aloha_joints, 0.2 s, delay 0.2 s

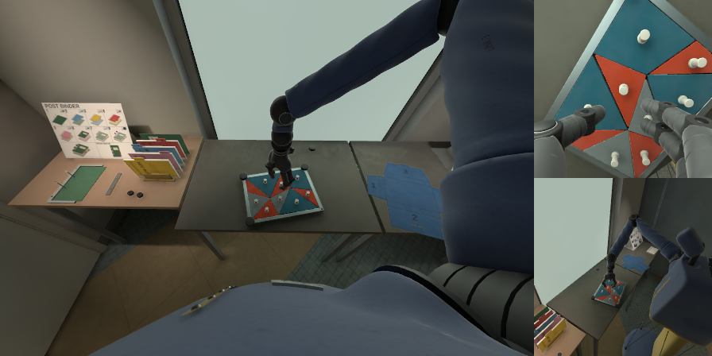R joints 109 26 -132 120 -53 0 -39, 622 -117 91, -1 1 -100, -81 -59 0, 49, tips 0 -37 176, 15 35 178, -15 35 178. Torso joints 740. Base. Camera 131 -12 767, 60 -6 -80, -11 -99 0
[1.896, 0.452, -2.298, 2.086, -0.925, -0.002, -0.680, 0.32, 0.000, -0.037, 0.176, 0.015, 0.035, 0.178, -0.015, 0.035, 0.178, 0.740, 0.000, 0.000, 0.000]

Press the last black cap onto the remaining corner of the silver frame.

[1.809, 0.607, -2.191, 1.892, -1.056, 0.040, -0.996, 0.32, 0.000, -0.036, 0.176, 0.015, 0.035, 0.178, -0.015, 0.035, 0.178, 0.741, 0.000, 0.000, 0.000]
